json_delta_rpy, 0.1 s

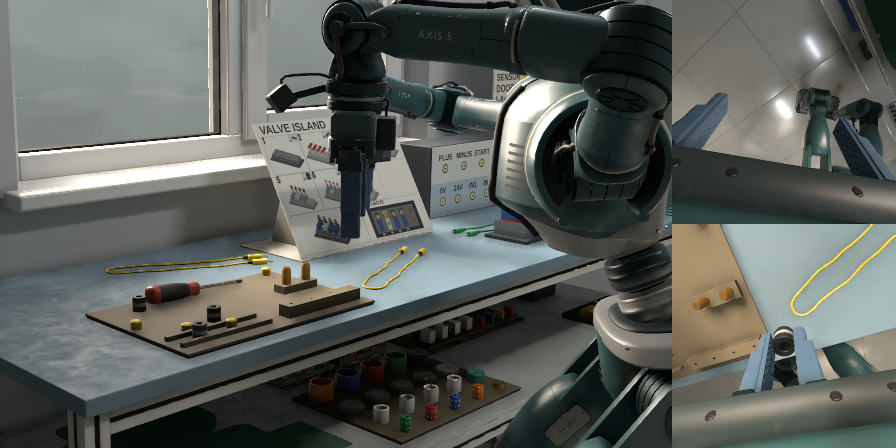R 376 -253 158, 1 0 -100, -71 -70 -1, 21. L 348 370 259, 0 0 -100, 0 -100 0, 110. Base. Camera 287 1441 475, 7 -98 -21, -100 -8 1

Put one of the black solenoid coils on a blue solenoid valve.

{"right": {"position": {"x": -16.5, "y": -23.3, "z": -0.4}, "grip": 0.00}}
